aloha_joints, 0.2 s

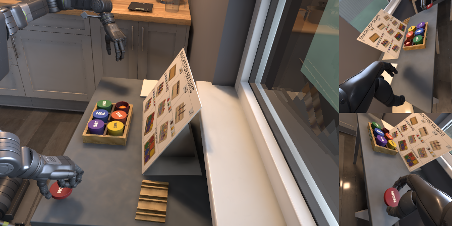R joints 114 93 -112 115 101 -49 -25, 414 -376 48, 0 0 -100, 75 66 0, 52, tips 15 13 125, 24 80 126, 6 79 125, -10 41 59, -21 40 53. L joints 111 76 -94 107 108 -61 -22, 479 311 143, 1 0 -100, -64 77 0, 64, tips 15 -7 124, 24 -86 125, 6 -86 125, -10 -40 66, -21 -39 59. Torso joints 179. Base. Camera 631 -865 641, 9 82 -56, 100 -5 8
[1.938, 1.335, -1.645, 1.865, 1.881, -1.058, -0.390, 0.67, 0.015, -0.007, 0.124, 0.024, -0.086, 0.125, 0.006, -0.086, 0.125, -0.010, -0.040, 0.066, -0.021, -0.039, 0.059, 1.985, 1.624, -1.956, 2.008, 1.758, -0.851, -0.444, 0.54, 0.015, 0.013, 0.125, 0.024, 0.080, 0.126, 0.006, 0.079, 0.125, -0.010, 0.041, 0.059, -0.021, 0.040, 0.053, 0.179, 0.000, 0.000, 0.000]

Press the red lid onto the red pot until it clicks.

[1.938, 1.335, -1.646, 1.864, 1.881, -1.058, -0.391, 0.67, 0.015, -0.007, 0.124, 0.024, -0.086, 0.125, 0.006, -0.086, 0.125, -0.010, -0.040, 0.066, -0.022, -0.039, 0.059, 2.001, 1.514, -1.897, 2.061, 1.684, -0.909, -0.225, 0.38, 0.015, 0.018, 0.125, 0.023, 0.078, 0.126, 0.006, 0.076, 0.125, -0.010, 0.042, 0.059, -0.021, 0.041, 0.053, 0.179, 0.000, 0.000, 0.000]
